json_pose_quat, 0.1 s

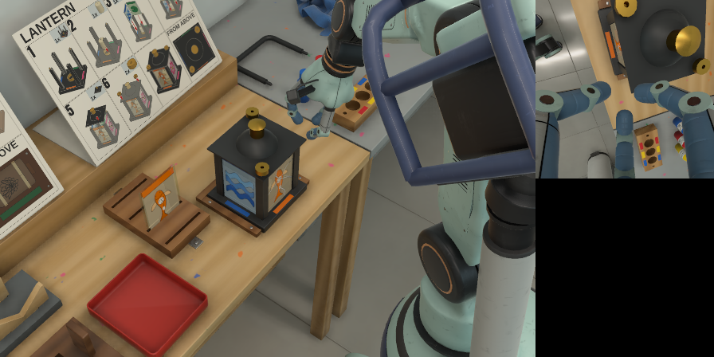R 283 -228 238, 28 1 -96, 48 -87 13, 26, tips 0 -24 145, 17 10 145, -17 10 145. Base. Camera 59 656 1099, 22 -63 -74, -94 -33 0
{"arm": {"position": [0.283, -0.228, 0.238], "rotation": [0.033, 0.956, 0.257, 0.137], "gripper": 0.026, "thumb": [0.000, -0.024, 0.145], "index": [0.017, 0.010, 0.145], "middle": [-0.017, 0.010, 0.145]}, "base": [0.000, 0.000, 0.000]}

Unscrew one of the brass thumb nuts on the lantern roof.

{"arm": {"position": [0.312, -0.209, 0.240], "rotation": [0.024, 0.955, 0.280, 0.094], "gripper": 0.039, "thumb": [0.000, -0.027, 0.147], "index": [0.024, 0.014, 0.147], "middle": [-0.024, 0.014, 0.147]}}
